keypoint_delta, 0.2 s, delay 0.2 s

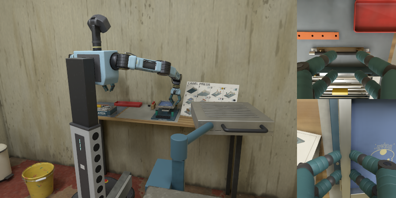R 213 472 1705, -8 100 3, -96 -9 27, 8, tips 18 -14 129, 19 11 129, -19 11 131, -19 -14 130. L -385 396 1950, 0 100 0, 96 0 -28, 29, tips 19 22 131, 19 -23 131, -19 -23 131, -19 22 131. Base. Camera 1426, 0 25 97, 100 2 0

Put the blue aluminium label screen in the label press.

R499505500492500502508501497t500533479i500454452m500452446r500548453 L499500500505500498497500501t500500500i500500500m500501500r500500500 B500500500
